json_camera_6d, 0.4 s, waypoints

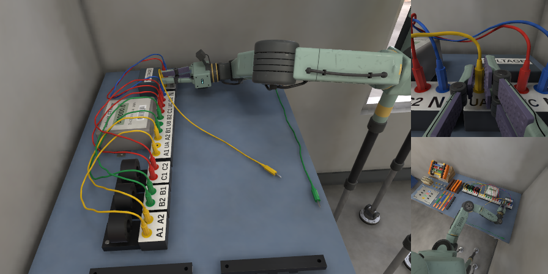R -131 -195 1033, -99 11 5, -4 -68 73, 12. Base. Camera 617, -6 -73 -68
{"arm": {"position": [-0.131, -0.195, 1.033], "rotation": [-0.118, -0.724, -0.680, -0.039, -0.681, 0.731], "gripper": 0.012}, "base": [0.000, 0.000, 0.000]}

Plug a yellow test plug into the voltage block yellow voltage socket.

{"arm": {"position": [-0.131, -0.196, 1.032], "rotation": [-0.128, -0.723, -0.679, -0.036, -0.681, 0.732], "gripper": 0.022}, "base": [0.000, 0.000, 0.000]}
